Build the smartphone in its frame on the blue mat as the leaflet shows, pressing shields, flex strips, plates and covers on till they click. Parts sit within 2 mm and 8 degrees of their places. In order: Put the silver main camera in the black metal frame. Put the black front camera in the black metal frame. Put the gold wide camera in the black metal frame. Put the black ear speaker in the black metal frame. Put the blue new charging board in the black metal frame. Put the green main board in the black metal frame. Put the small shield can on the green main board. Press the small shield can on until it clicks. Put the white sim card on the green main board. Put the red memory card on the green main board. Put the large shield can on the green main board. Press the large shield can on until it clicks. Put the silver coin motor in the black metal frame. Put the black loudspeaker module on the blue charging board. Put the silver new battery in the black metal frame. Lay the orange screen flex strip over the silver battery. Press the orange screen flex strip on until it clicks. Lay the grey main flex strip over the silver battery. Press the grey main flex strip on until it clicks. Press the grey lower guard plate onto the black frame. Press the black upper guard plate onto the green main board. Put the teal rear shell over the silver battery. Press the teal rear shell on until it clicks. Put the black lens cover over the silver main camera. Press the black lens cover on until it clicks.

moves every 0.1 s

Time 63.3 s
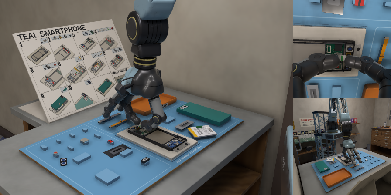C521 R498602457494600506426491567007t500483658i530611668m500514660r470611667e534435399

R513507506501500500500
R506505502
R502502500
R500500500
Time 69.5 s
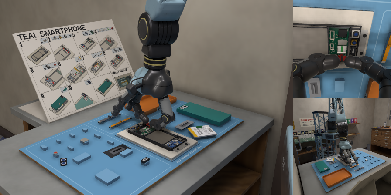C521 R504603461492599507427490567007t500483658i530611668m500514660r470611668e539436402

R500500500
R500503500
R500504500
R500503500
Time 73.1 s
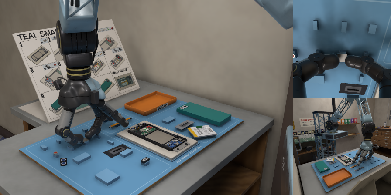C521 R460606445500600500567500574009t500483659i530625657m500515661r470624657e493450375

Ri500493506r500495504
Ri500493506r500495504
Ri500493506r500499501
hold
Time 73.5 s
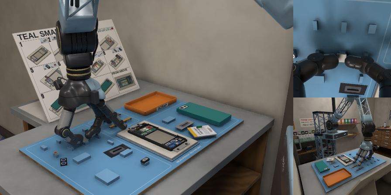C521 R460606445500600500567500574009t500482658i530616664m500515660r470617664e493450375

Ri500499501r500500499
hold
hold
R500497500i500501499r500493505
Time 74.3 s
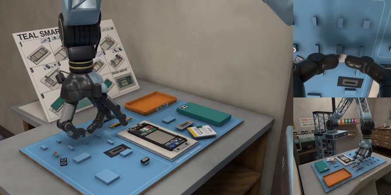C521 R462601445500600500567500574009t500482658i530613667m500515661r470611667e496448374

R527488506
R537492509499500501500
R544495511498500501500
R548498512498500501500
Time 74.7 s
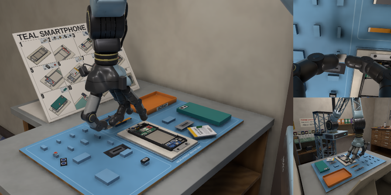C521 R476598448498600498567502574009t500482658i530613667m500515661r470610668e505442378

R548499512498500501500
R541503509499500501500
R532506507499500501500
R521511505
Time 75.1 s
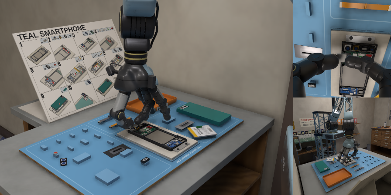C521 R495600452496600496567505574009t500482658i530613667m500515661r470610668e513439385

R513514503
R506510501
hold
hold
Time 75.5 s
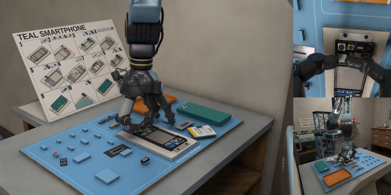C521 R497603453496600496567505574009t500482658i530613667m500515661r470610668e514440389

hold
R500502500
R500503500
hold
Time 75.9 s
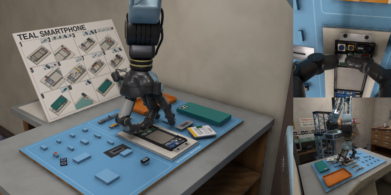C521 R497604453496600496567505574009t500482658i530613667m500515661r470610668e514441389

R500501500
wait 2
Rt500501499i500503498m500498498
Rt500501500i500501499m500499500
Rt500499500i500499500m500501500
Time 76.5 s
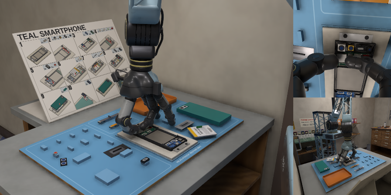C521 R497604453496600496567505574009t500482658i530614666m500515661r470610668e513441389

R500499500i500499501
R500498499t500498500m500502500
R497497497501500499500t500499500i500505496r500506496
R495498495502500498500i500508494r500510493
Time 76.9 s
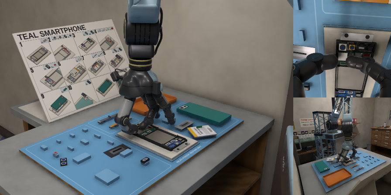C521 R496603452497600497567504574012t500481658i530615665m500516661r470613666e513440388

R493500493503500498500i500509493r500511492
R494501493503500498500i500507494r500508493
R497504496m500500499r500505496
R500508500500500499500i500503497r500503497
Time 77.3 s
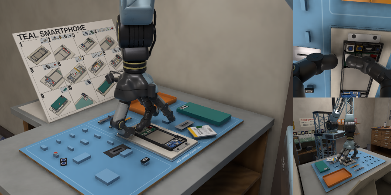C521 R494604450499600500567500574013t500481658i530621660m500517660r470623658e510441384

R503513504i500504496
R504516504t500501500
R502515502m500504505r500504496
Ri500505496m500507509r500505496
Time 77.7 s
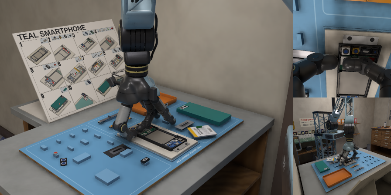C521 R496607452500600500567500574006t500481657i530621660m500511652r470621660e509443387

Rt500500501m500509511
R499509499i500503497m500511512
R498502497m500512513r500501499
R496494495m500514514
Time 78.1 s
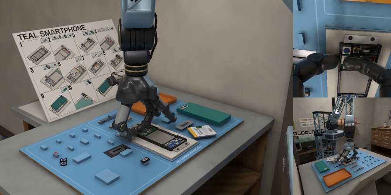C521 R495605451500600500567500574008t500481658i530625657m500513657r470625657e509442386

R496486495m500514513
R498483497m500512509
R500487500m500504502
Rm500495495
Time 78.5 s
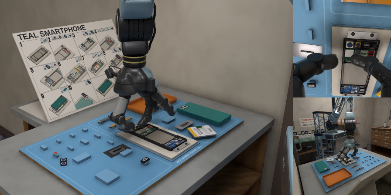C521 R494600450500600500567500574020t500481658i530625656m500524667r470625657e511439382

Rm500492493
hold
R499499499m500495497
R496493498i500499501m500496498r500499500
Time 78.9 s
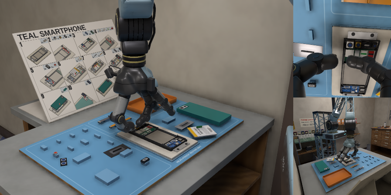C521 R494599450500600500567500574012t500481658i530625656m500516660r470625657e511439382

R491487496t500501499i500494505m500496498r500496503
R482487491t500502500i500500501m500499500r500501499
R472491487t500501499i500499501m500498499r500500501
R461496483t500501500i500503498m500501501r500502498
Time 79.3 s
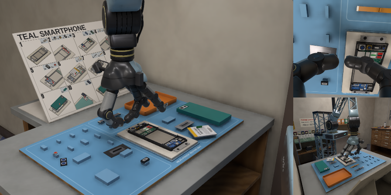C521 R485595446500600500567500574008t500482658i530623658m500514659r470624658e510437376

R453499479
R450502477r500501499
R449505477
R449507477i500501499e474515481
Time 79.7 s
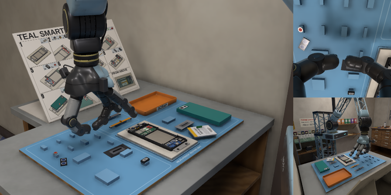C521 R466596438500600500567500574009t500483658i530624658m500515660r470625657e501441368

R451509478
R458511481
R467513485
R478515490i500502498
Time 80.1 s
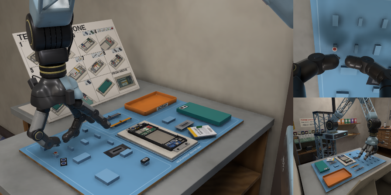C521 R447601429501600500567500574009t500483658i530623658m500515660r470625657e491447362

R487517493
R494511498
hold
hold
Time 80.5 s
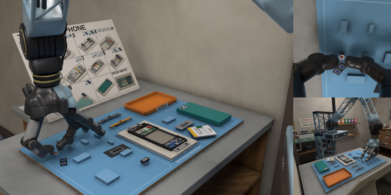C521 R445605428500600500567500574009t500483658i530623659m500515660r470625657e488451362

hold
R500502500
R500504500t500502500i500502498m500498500
R500504500t500505500m500495500
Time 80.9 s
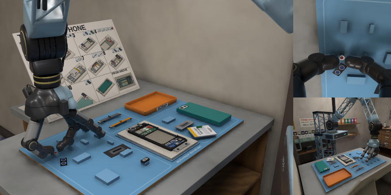C521 R445605428500600500567500574008t500483658i530623659m500515660r470625657e488451363

Rm500495500
Rt500504500m500495500
Rt500499500m500499499
Rt500501498i500501499m500496497r500496504
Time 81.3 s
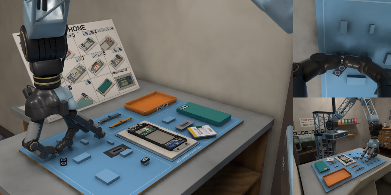C521 R445606428500600500567500574002t500485658i530622660m500511661r470625657e488451363

Ri500498501r500493506
Rt500502498i500497502m500496498r500493506
Rt500503499i500498502r500495504
Rr500495504
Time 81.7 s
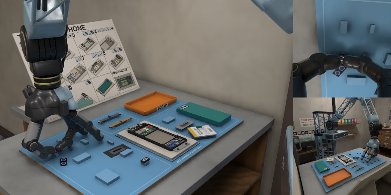C521 R445606428500600500567500574002t500485658i530615665m500511660r470617663e488451363

Ri500502498
R500499500
R500497500
R501494500
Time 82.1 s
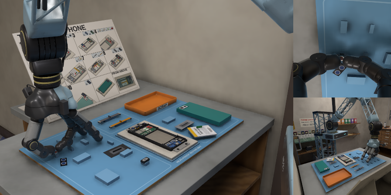C521 R445605428500600500567500574002t500485658i530612667m500511660r470614666e488451363

R505491501500499500500
R511490502500497500500
R521491504500494500500
R531493506500492500500
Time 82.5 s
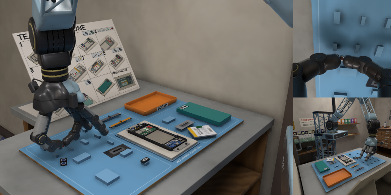C521 R449602429500600500564500577002t500485658i530611668m500511660r470614666e492447363

R543494508500491500500
R553495510500491500500
R557496511500491500500
R557496511500491499500
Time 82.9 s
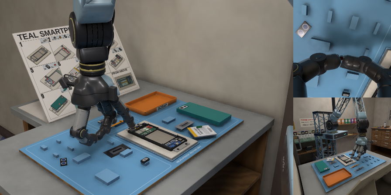C521 R470600433499600500553500585002t500485658i530611668m500511660r470614666e503439369

R556497511500491499500
R557498511499491499500
R558499512499491500500
R557500511500491500500
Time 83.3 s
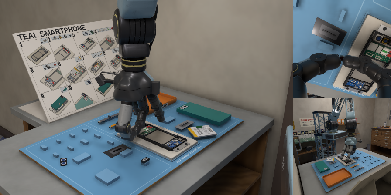C521 R497599438499600500539501592002t500485658i530611668m500511660r470614666e516433377

R557501511500491499500
R555502510500491499500
R548504509500491499500
R538504508500492500500
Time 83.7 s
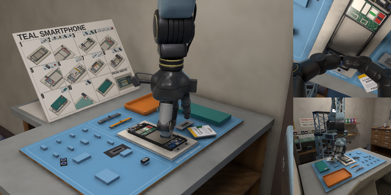C521 R519600442500600500526500596002t500485658i530611668m500511660r470614666e528430385

R525506505500494500500
R515508503500496499500
R507506501500498499500
hold
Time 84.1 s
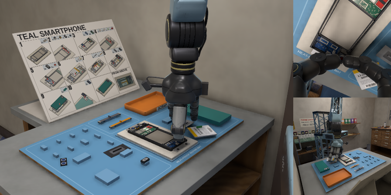C521 R524603443500600499521501598002t500485658i530611668m500511660r470614666e532431390

hold
hold
R500503500
R500504499
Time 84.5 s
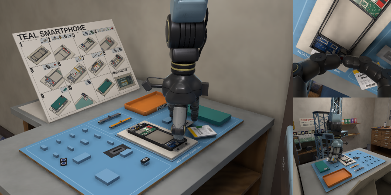C521 R525603443500600500521500598002t500485658i530611668m500511660r470614666e532431390

R500503499
hold
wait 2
Rt500501499i500503498m500498499
Rt500499500i500501500m500499500
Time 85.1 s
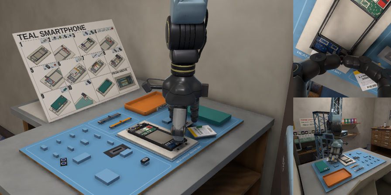C521 R524604443500600500521500598002t500485658i530611668m500511660r470614666e532432390

R500499500m500501500
R500496500t500499500
R497493497500496500500i500502499m500502500r500502499
R492490492500489500500t500497500i500508494m500504500r500506495
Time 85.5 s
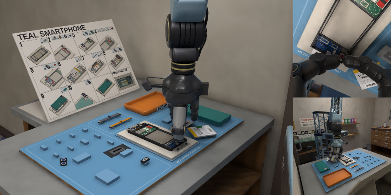C521 R524602442500600500519500598004t500484658i530612667m500512661r470615665e532431389

R481492481500476500500t500498500i500509493r500508494
R469496468500460500500i500509493r500507494
R461501460500450500500i500506495r500505496
R458504458500447500500r500503497
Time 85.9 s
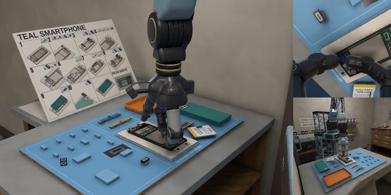C521 R512600431500600500468500595009t500483658i530622660m500515661r470623659e533428383

R465508463500455500500i500503497
R475510475500469501500r500501499
R487509486499483501500r500503497
R495505495499493501500i500503497
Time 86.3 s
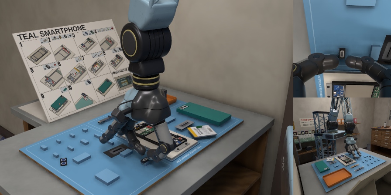C521 R501603420500600501428500569009t500483658i530622659m500515661r470621660e529429382

Ri500504496r500504496
hold
R500499500500501500500r500503497
hold
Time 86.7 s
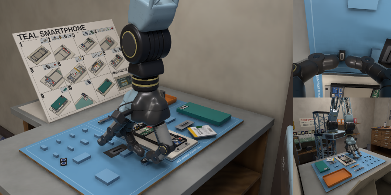C521 R501604419500600500426500567009t500483658i530622660m500515661r470621660e529429382

R500500500
R501502501r500503497
R500505501
R500505500r500503497
